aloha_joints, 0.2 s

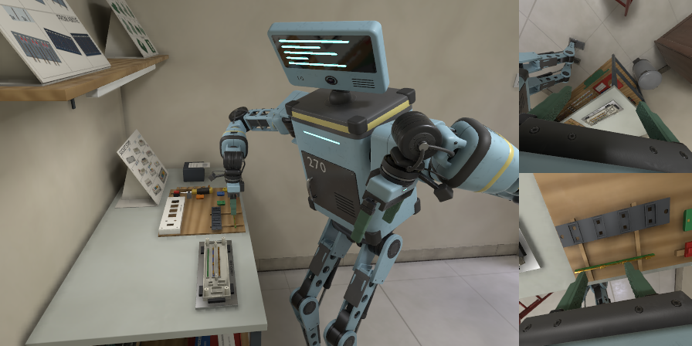R joints 72 80 -83 137 -117 75 84, 286 -338 72, 1 0 -100, -41 -91 0, 63. L joints 9 93 34 119 116 -99 -44, 340 401 363, 5 -25 -97, 98 18 0, 110. Torso joints 465. Base. Camera 881 819 715, -49 -79 -35, -85 52 2
[0.166, 1.631, 0.588, 2.072, 2.024, -1.728, -0.770, 1.00, 1.260, 1.402, -1.453, 2.383, -2.038, 1.302, 1.460, 0.57, 0.465, 0.000, 0.000, 0.000]

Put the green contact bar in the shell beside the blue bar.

[0.164, 1.633, 0.588, 2.071, 2.024, -1.727, -0.770, 1.00, 1.243, 1.454, -1.457, 2.397, -2.040, 1.271, 1.432, 0.57, 0.465, 0.000, 0.000, 0.000]
